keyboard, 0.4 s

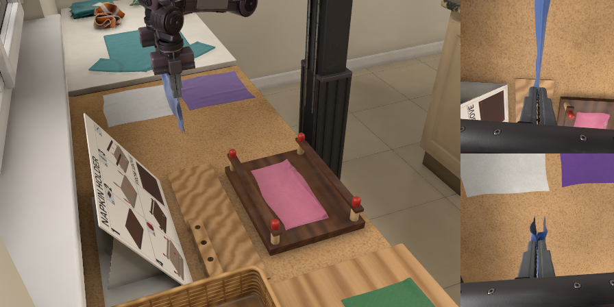R -243 587 1317, 0 100 -1, 95 0 31, 2. L -180 586 1122, -1 100 1, 96 0 29, 2. Base. Camera 814, -3 58 81, 100 5 0

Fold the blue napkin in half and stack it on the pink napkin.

R> a1 w2 z3 L> a1 r1 w2 x2 B -11 30 0.0
